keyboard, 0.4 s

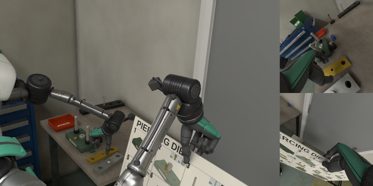R 144 504 726, -14 98 -12, 79 18 59, 0, tips 16 39 124, 25 50 126, 7 52 125, -10 43 56, -22 42 51. L -132 866 1299, -3 100 2, 70 4 -72, 51, tips 15 -14 125, 24 -79 125, 7 -79 125, -10 -40 66, -21 -39 60. Base. Camera 907, 2 42 91, 100 -4 0

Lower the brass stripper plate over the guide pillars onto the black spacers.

L> d2 f9 w1 x1
